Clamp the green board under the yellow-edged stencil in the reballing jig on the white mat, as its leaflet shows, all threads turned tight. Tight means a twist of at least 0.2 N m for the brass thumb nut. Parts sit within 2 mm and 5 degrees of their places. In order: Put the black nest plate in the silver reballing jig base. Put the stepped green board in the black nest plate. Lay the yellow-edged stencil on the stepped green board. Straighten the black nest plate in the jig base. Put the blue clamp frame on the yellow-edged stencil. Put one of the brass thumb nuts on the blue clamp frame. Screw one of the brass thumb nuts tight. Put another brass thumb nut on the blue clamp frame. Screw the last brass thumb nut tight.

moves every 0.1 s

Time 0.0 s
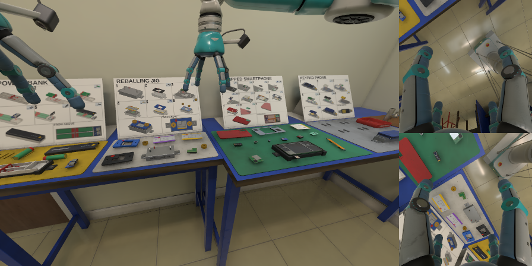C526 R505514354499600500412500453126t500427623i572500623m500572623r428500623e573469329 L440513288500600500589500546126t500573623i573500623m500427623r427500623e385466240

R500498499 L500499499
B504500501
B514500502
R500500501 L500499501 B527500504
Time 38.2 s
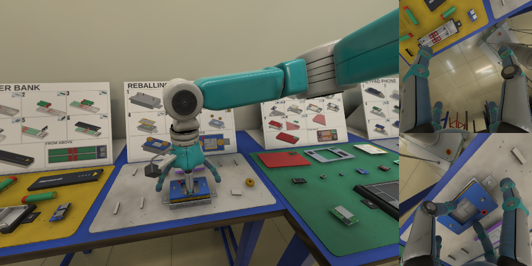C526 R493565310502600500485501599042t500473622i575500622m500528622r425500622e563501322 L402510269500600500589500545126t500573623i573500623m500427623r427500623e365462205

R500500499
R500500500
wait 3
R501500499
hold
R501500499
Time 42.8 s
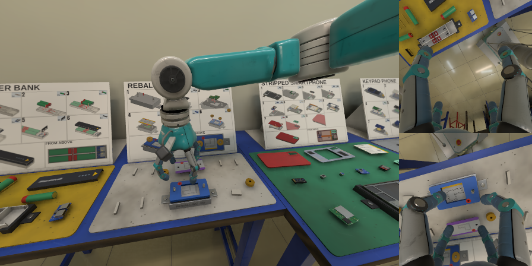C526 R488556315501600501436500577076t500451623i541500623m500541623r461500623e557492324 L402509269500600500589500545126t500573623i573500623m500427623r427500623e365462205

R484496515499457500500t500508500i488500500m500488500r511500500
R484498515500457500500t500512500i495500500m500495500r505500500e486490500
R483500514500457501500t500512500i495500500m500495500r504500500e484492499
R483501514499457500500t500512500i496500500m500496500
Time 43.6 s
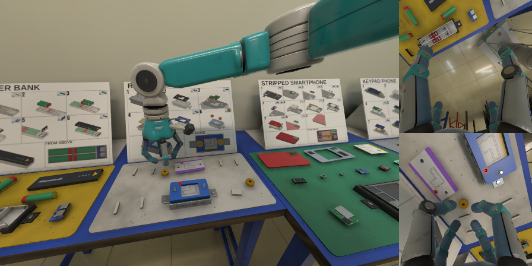C526 R473559328500600500413500451036t500472622i521500622m500521622r479500622e544489323 L402510269500600500589500545126t500573623i573500623m500427623r427500623e365462205

R496509504499457500500t500500501i505500501m500505501r495500501
R499507501500459500500t500500501r496500501e496499499
R500504499500471500500i504500501
R500502499500484500500
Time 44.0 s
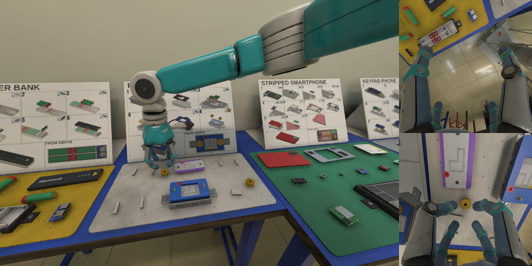C526 R472562329500600500453500412039t500473623i525500623m500525623r475500623e541489322 L402509269500600500589500545126t500573623i573500623m500427623r427500623e365462205

R500501499500493500500
hold
hold
R501506500500500501500
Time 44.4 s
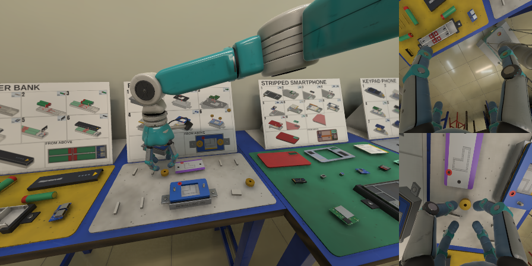C526 R472563329500600500459500409039t500473623i526500623m500526623r474500623e541489322 L402509269500600500589500545126t500573623i573500623m500427623r427500623e365462205

R501514500
R502517500
R501515500
R500512499
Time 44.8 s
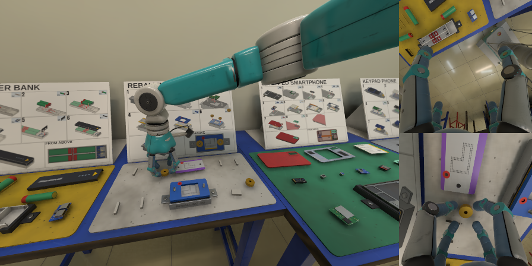C526 R472570330499600499459499409039t500473623i526500623m500526623r474500623e541493320 L402509269500600500589500545126t500573623i573500623m500427623r427500623e365462205

R501509499
R501504499
hold
hold
Rt500505499i496500500m500497500r503500500
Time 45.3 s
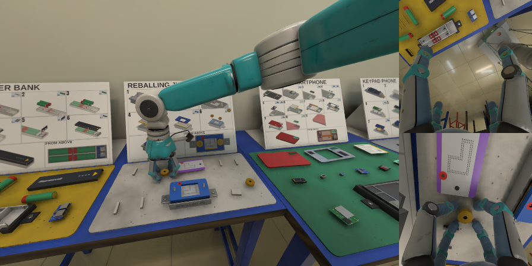C526 R472573329499600500459499409039t500473623i526500623m500526623r474500623e540495320 L402509269500600500589500545126t500573623i573500623m500427623r427500623e365462205

Rt500506499m500496500r504500500
Rt500505500i495500500r504500500
Rt500504500i495500500m500496500r504500500
Rt500504500i495500500m500496500r504500500
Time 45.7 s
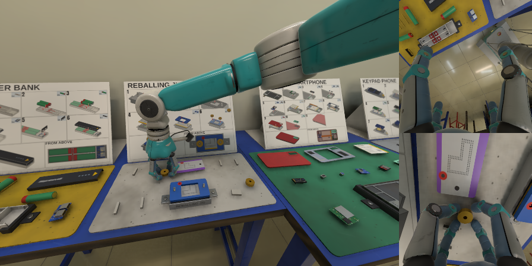C526 R472573329499600500459499409029t500480623i521500623m500522623r478500623e540495320 L402509269500600500589500545126t500573623i573500623m500427623r427500623e365462205

Rt500505500i495500500m500496500r504500500
Rt500504500i495500500m500496500r504500500
Ri495500500m500496500r505500500
Rt500502499i496500498m500497499r503500499
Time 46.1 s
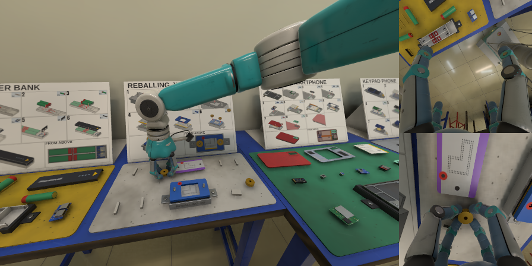C526 R472573329499600500459499409023t500483624i517500624m500519623r482500624e540495320 L402509269500600500589500545126t500573623i573500623m500427623r427500623e365462205

Rt500508496i489500494m500490495r511500495
Rt500513493i482500489m500483490r517500490
Rt500513493i481500489m500481490r519500489
Ri482500490
